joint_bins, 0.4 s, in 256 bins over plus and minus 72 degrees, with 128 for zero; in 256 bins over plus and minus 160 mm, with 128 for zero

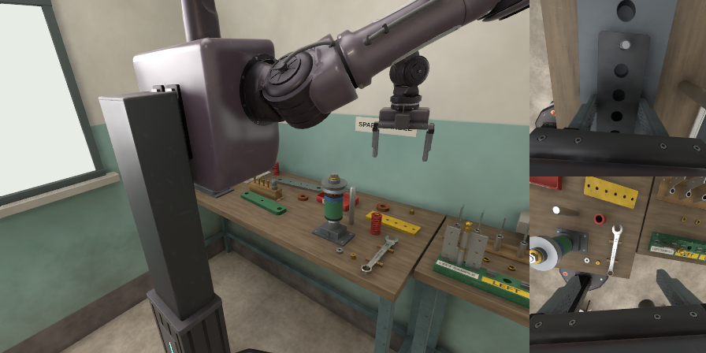R joints 137 54 -132 115 -77 22 -51, 437 -272 318, 0 0 -100, 26 -97 0, 110. L joints 79 69 -125 51 -49 22 -8, 392 651 42, 0 1 -100, 100 0 0, 56. Torso joints 870. Base. Camera -301 -509 561, 64 67 -37, 70 -71 -8

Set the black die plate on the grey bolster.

128 127 128 128 128 128 128 255 127 127 128 126 129 129 128 166 128 128 128 128
